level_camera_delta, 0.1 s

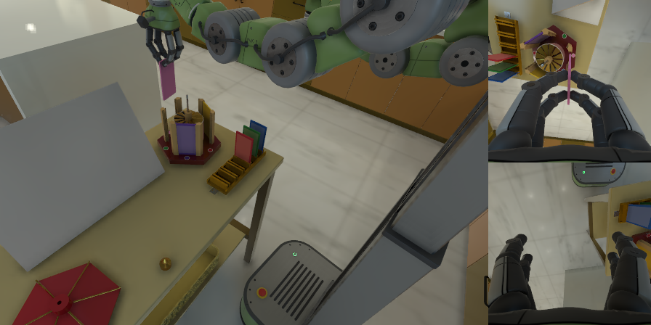R 247 416 944, 0 100 0, -67 0 -74, 126, tips 18 -74 147, 18 74 147, -18 74 147, -18 -74 147. L -198 370 805, 0 100 -1, -91 0 42, 0, tips 18 6 146, 18 -8 146, -18 -8 146, -18 6 146. Base. Camera 1480, 7 69 72, 100 -10 0

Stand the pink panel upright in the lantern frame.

R500500500 L500516500500504501500t500487494i500520490m500518491r500481490 B500500500
